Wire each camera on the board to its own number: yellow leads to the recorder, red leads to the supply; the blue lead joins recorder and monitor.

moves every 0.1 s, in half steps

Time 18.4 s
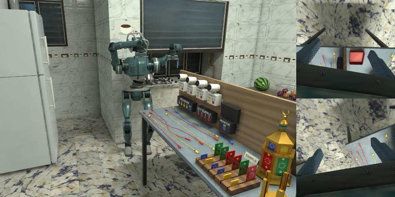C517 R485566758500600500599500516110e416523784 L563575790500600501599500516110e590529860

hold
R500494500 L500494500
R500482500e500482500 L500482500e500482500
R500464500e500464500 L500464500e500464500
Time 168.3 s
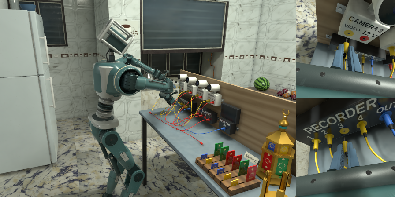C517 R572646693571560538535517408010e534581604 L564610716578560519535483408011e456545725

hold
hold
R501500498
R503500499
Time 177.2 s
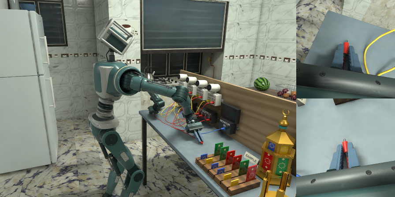C517 R586658552532562428409500459011e547576539 L507660690468561572591500540011e484582694

R486432525500456500500 L507466492500530500500e506462508
R479420533500448500500e490446453 L511458491500538500500e508450507
R474416540500446500500 L517454493500542500500e506452508
R469416549498444499500 L522450497499544502500e499448515
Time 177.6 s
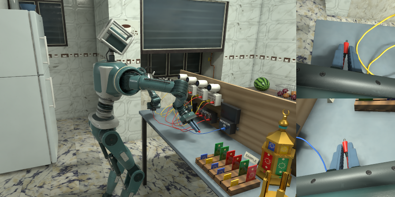C517 R581641559557562446431500428011e544565529 L510651688490562578599500512011e485572696

R466420560498444499500 L528448503500544500500e500442513
R464434572498444499500 L541448509500544500500e498440512
R464450579498444499500e492496487 L552448515502544501500e493446515
R465462589500444500500 L561446518502544501500e488442517
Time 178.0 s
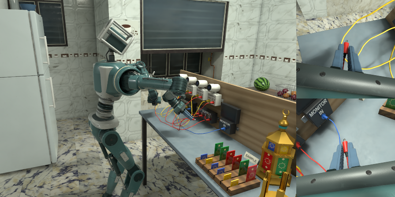C517 R573628575574562474467500406011e542560523 L520639690516561577598500479011e484560699

R463476595500444500500 L565448519500544500500
R464484604500444500500 L570446518500544500500
R467492607500444500500 L571448521500544500500e469468538
R481498610502444501500e511508525 L571448521500544500500e463472543
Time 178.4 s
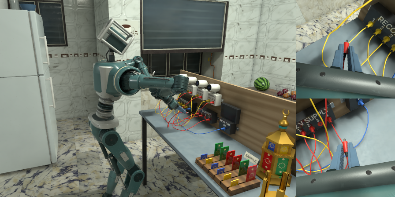C517 R566625598578562506508500400011e544559529 L535628695540562568586500449011e479549705

R501506608502446501500e508514520 L573448522500544500500
R543524588500458500500e508508521 L572450519500544500500e464468533
R581542566500472500500e508506526 L569452520500546500500e457488543
R596556546502486501500e510514528 L567454522500546500500e457492541
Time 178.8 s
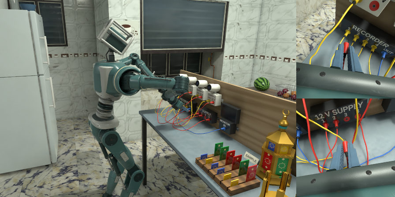C517 R577631615574562527535500406011e546561534 L550618699560562550564500423011e471544713

R591560530 L567458520500544500500
R584562513 L567464520500542500500
R575560503 L563472518500536500500
R568546503 L553482517500526500500
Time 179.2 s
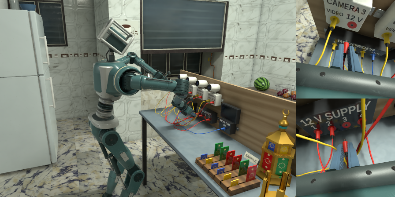C517 R593643619573562528536500407011e548566541 L564610703572562531540500408011e466541717

R561530505 L542490514500514500500
R542516505 L527496509500506500500
R524506504501500498500 L513500504
R510500501
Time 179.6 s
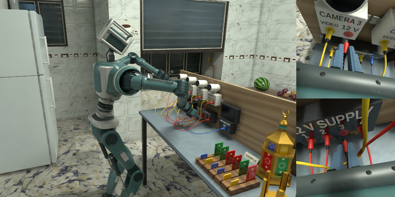C517 R601646620574561529536500407011e549568545 L569610705573562528536500407011e467542716

R504498499 L502500501
hold
L500500500
hold
R500500500
R504500501 L504500501
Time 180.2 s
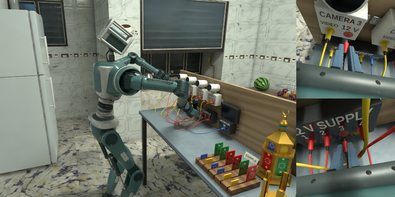C517 R602646620574561529536500407011e549568545 L569610705573562528536500407011e467542716

R510502503 L510500503501500498500
R511502504 L514502502
R511500504 L512502502
R511500504 L513500504e504512499
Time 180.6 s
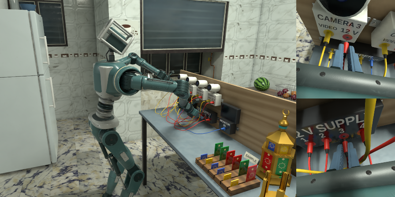C517 R604646621574561528536500407011e549569546 L572610706574561528536500407011e469543715

R515498507 L515500505e504518501
R517498507 L516498509e506518500
R519496506501500498500 L518498510e508510496
R522494505 L519496513501498498500e506502494
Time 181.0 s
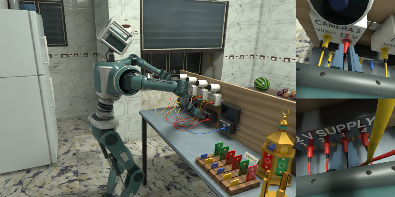C517 R606646622574561528536500407011e549569548 L575610707574562528535500406011e470546715

R525494506501502496500 L521496513501498496500
R525494506 L520498515
R521496507 L517500514
R522496505 L517498514
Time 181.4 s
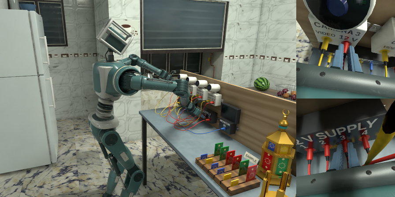C517 R607646622573562528535500406011e550569549 L576610707574562528535500407011e471546714

R522494503 L517496512
R518494502501500496500 L514496509
R510496501 L506498506
R506498502501500498500 L503498503501498498500
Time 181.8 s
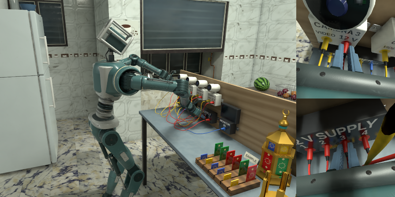C517 R607646622573562528536500407011e550568548 L576610707574562528536500407011e470546714

hold
hold
R506500502501500498516 L503500503501500498516
hold
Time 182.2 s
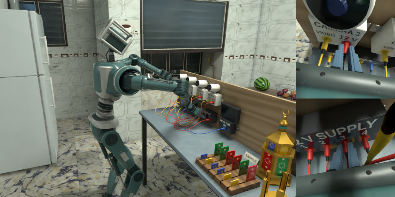C517 R608646622573562528536500407015e550568548 L576610707573562528536500407014e470546714

L503500503
hold
R498498499 L498498499
R487490494 L494496498
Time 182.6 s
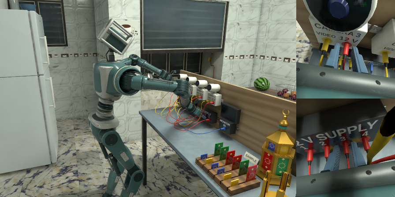C517 R608646622574561528536500407027e550569548 L576610708574561528536500407027e470546714

R472478489e498482480 L490492497
R444462478e494470460 L482484492
R418452469 L470478488500500500503
R399452461498500499500 L458472480
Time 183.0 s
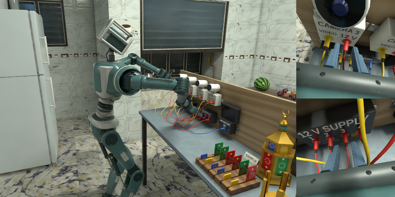C517 R597639618574561528536501407027e548564540 L572607706574561528536500407030e467543716

R394454457 L451466476500500500503
R395448453 L446468472
R406436453500500500508 L443468469500500500508
R433412455e465468434 L442470464
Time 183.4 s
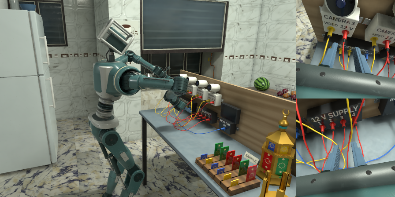C517 R575627609574561528536500407028e543560526 L560599700574561528536500407041e460537720

R462394456500500500519e456462433 L445472461500500500515
R490384461e451464431 L452470461
R511382466499500502523 L462464462499500502520
R534390480 L475466467
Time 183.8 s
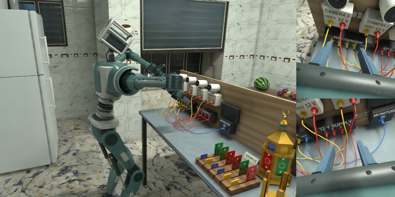C517 R571603600574561528536500407055e533553511 L550592692574561528536499407065e455532721

R549404491500500500520 L488468473502500501510
R549434499 L495478482
R535462503 L499486489500500500500
R518484504 L499494496
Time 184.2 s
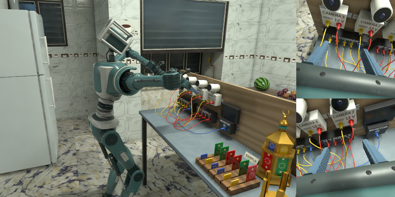C517 R580588599573562528536500407075e531549509 L548587687574561528536500407075e455528719

hold
hold
R500500500
hold
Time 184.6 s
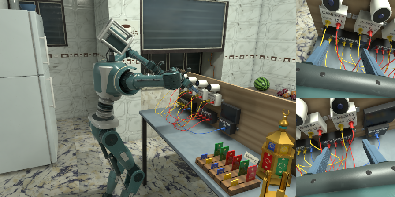C517 R581587600574561528535500407075e531549510 L548587687574561528536500407075e455528719

hold
hold
hold
hold
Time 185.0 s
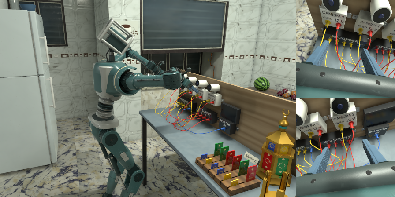C517 R581587600574561528535500407075e531549510 L548587687574561528536500407075e455528719

done
